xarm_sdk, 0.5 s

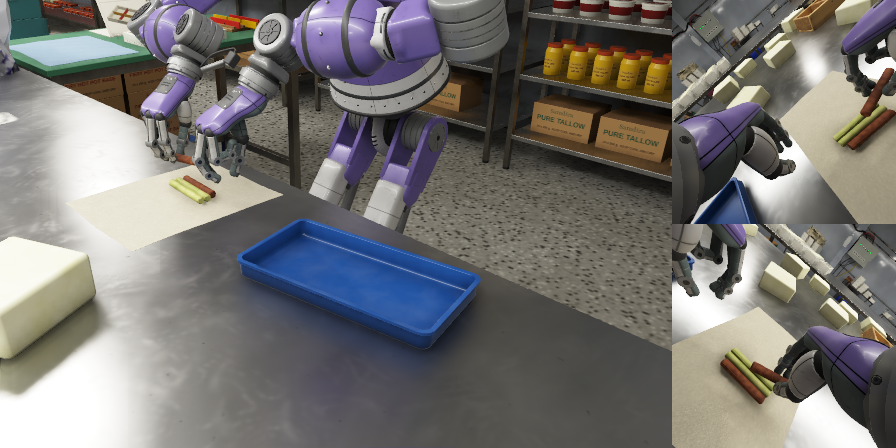R 424 -37 67, 1 1 -100, 98 21 1, 10, tips 15 32 124, 24 57 126, 7 58 125, -10 42 56. L 435 141 88, 1 0 -100, -98 21 -1, 18, tips 15 -30 124, 24 -63 126, 6 -63 125, -10 -40 66. Base. Camera 944 931 466, -62 -64 -46, -72 69 0
right.set_servo_cartesian([423.6, -37.2, 67.5, 179.5, -0.3, 102.0])
right.set_gripper_position(92)
right.move_thumb(14.9, 32.0, 124.2)
right.move_index(24.0, 56.8, 125.6)
right.move_middle(6.7, 58.0, 125.3)
right.move_ring(-10.2, 42.0, 55.7)
left.set_servo_cartesian([434.8, 141.3, 88.2, -179.4, 0.0, -102.3])
left.set_gripper_position(164)
left.move_thumb(15.1, -29.8, 124.4)
left.move_index(24.0, -63.4, 125.6)
left.move_middle(6.0, -63.2, 125.2)
left.move_ring(-9.9, -40.0, 65.6)
base.move(0.0, 0.0, 0.0)

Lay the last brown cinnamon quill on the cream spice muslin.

right.set_servo_cartesian([413.4, 5.9, 33.0, 179.3, -0.1, 86.6])
right.set_gripper_position(0)
right.move_thumb(16.0, 42.5, 121.3)
right.move_index(22.7, 50.6, 123.5)
right.move_middle(5.9, 52.6, 123.1)
right.move_ring(-10.1, 42.1, 55.7)
left.set_servo_cartesian([434.7, 141.4, 88.3, -179.3, -0.1, -102.3])
left.set_gripper_position(162)
left.move_thumb(15.0, -30.0, 124.4)
left.move_index(24.0, -63.0, 125.5)
left.move_middle(5.9, -63.1, 125.2)
left.move_ring(-10.0, -40.6, 65.1)
